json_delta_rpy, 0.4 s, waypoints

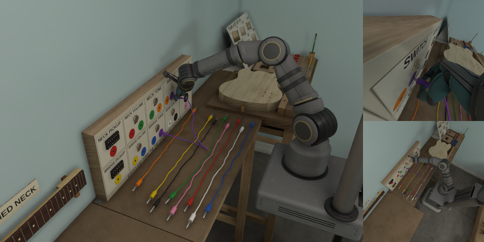R 607 -146 155, 47 6 -88, -3 -100 -8, 2, tips 11 28 89, 15 47 92, 5 38 53. Base. Camera 65 917 797, 37 -76 -53, -90 -43 -2

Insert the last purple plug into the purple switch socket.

{"arm": {"position": {"x": 16.2, "y": 1.1, "z": -1.9}, "rotation": {"roll": 0.1, "pitch": -0.1, "yaw": 0.4}, "grip": 0.00, "thumb": {"thumb_x": 7.1, "thumb_y": 23.8, "thumb_z": -15.1}, "index": {"index_x": 6.1, "index_y": -23.2, "index_z": -19.9}, "middle": {"middle_x": 0.0, "middle_y": 0.0, "middle_z": -0.1}}, "base": {"forward": 0.2, "left": 0.1, "turn_left": 0.0}}
